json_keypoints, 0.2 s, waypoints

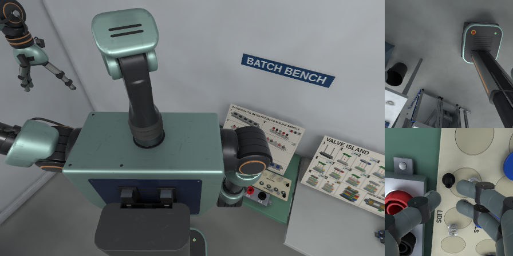R 414 -234 857, 0 0 -100, 95 -31 1, 15, tips 0 -17 145, 12 16 146, -12 15 146. L 338 392 1446, 0 0 -100, 0 -100 0, 126, tips 0 75 145, 12 -74 147, -12 -74 147. Base. Camera -235 -92 1882, 66 0 -75, 0 -100 1
{"right": {"points": [413.8, -233.4, 976.5, 397.7, -228.4, 856.4, 431.0, -239.1, 856.6], "thumb": [0.0, -16.8, 145.3], "index": [11.5, 15.7, 146.3], "middle": [-11.5, 14.9, 146.3]}, "left": {"points": [338.4, 392.2, 1566.0, 338.2, 318.9, 1446.2, 338.2, 465.0, 1445.9], "thumb": [0.0, 75.2, 145.4], "index": [11.5, -74.1, 146.5], "middle": [-11.5, -74.1, 146.5]}, "base": [0.0, 0.0, 0.000]}

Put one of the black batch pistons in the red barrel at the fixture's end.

{"right": {"points": [413.7, -233.3, 966.5, 397.4, -228.4, 846.4, 431.3, -239.2, 846.6], "thumb": [0.0, -17.1, 145.4], "index": [11.5, 16.6, 146.2], "middle": [-11.5, 15.0, 145.6]}, "left": {"points": [339.2, 392.5, 1565.8, 339.1, 319.4, 1445.9, 339.1, 465.5, 1445.7]}, "base": [0.0, 0.1, 0.000]}
